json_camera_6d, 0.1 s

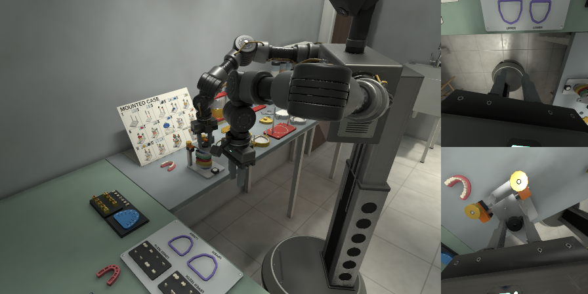R -71 -11 1273, 0 87 50, 89 -23 40, 36. L 48 97 846, 0 87 50, -52 -43 74, 32. Base. Camera 755, 0 -87 -50
{"right": {"position": [-0.071, -0.011, 1.273], "rotation": [-0.465, -0.439, 0.769, 0.885, -0.232, 0.402], "gripper": 0.036}, "left": {"position": [0.048, 0.097, 0.846], "rotation": [-0.857, 0.256, -0.448, -0.516, -0.427, 0.743], "gripper": 0.032}, "base": [0.000, 0.000, 0.000]}

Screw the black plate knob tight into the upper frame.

{"right": {"position": [-0.071, -0.011, 1.272], "rotation": [-0.859, -0.253, 0.444, 0.511, -0.429, 0.745], "gripper": 0.036}, "left": {"position": [0.048, 0.097, 0.846], "rotation": [-0.857, 0.256, -0.448, -0.516, -0.427, 0.743], "gripper": 0.032}, "base": [0.000, 0.000, 0.000]}
